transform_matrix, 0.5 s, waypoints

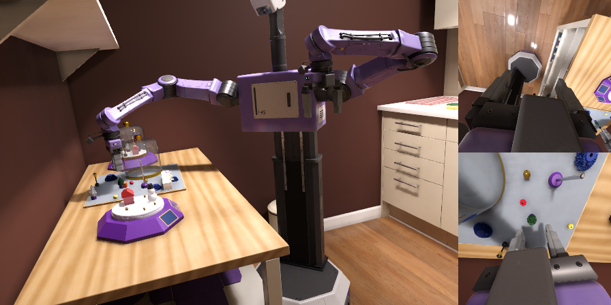R 472 -596 107, 0 0 -100, 51 86 0, 45. L 361 249 303, 0 0 -100, 71 -71 0, 94. Base. Camera 1391 497 459, -84 -49 -24, -48 87 -10
right matrix: -0.863 0.506 0.002 0.472 0.506 0.863 0.005 -0.596 0.000 0.005 -1.000 0.107; gripper: 0.045
left matrix: 0.707 0.707 0.000 0.361 0.707 -0.707 0.000 0.249 0.000 0.000 -1.000 0.303; gripper: 0.094
base: 0.000 0.000 0.000

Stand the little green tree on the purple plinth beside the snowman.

right matrix: -0.862 0.506 0.001 0.467 0.506 0.862 0.000 -0.601 -0.001 0.000 -1.000 0.028
